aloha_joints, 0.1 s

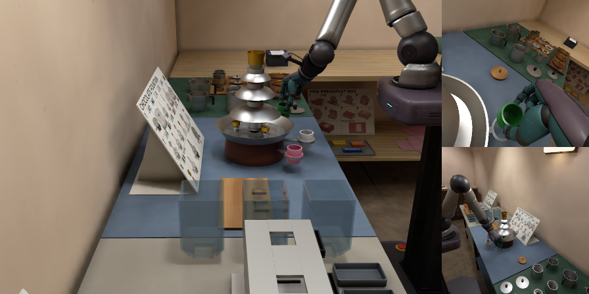R joints 48 36 44 132 72 -51 -17, 435 -139 133, 26 6 -96, 24 -97 1, 24, tips 15 19 124, 15 73 125, 6 45 63, -10 42 56, -22 41 51. Torso joints 689. Base. Camera 685 1435 642, -2 -92 -39, -100 2 -1
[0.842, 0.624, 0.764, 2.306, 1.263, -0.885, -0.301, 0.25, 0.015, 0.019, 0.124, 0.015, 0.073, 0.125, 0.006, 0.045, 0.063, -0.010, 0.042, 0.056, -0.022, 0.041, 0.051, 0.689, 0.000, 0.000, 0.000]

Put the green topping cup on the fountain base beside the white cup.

[0.802, 0.704, 0.734, 2.316, 1.186, -0.934, -0.215, 0.09, 0.016, 0.037, 0.121, 0.017, 0.056, 0.121, 0.006, 0.044, 0.064, -0.010, 0.043, 0.056, -0.021, 0.040, 0.052, 0.689, 0.000, 0.000, 0.000]
